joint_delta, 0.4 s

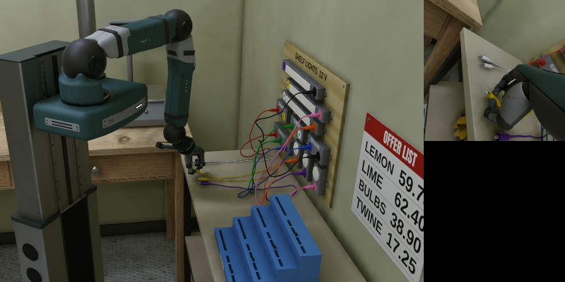R joints -72 75 113 -48 -11, 189 427 15, 13 2 -99, 16 99 4, 0, tips 18 35 106, 19 56 108, 7 44 64. Torso joints 901. Base. Camera 879 -1002 854, -37 83 -41, 91 41 2

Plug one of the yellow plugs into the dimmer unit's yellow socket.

R488511473513772499t500507497i502490494m500501499
